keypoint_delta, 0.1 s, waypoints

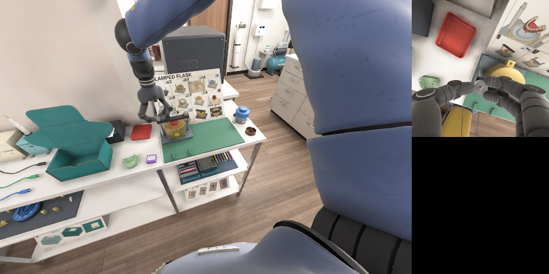R -238 423 551, -1 100 0, 82 0 58, 15, tips 0 -21 158, 15 16 160, -15 16 160. Camera 560, 0 71 71, 100 0 0

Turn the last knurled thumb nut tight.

R500500499510501524494500477t500513494i500489495m500490495
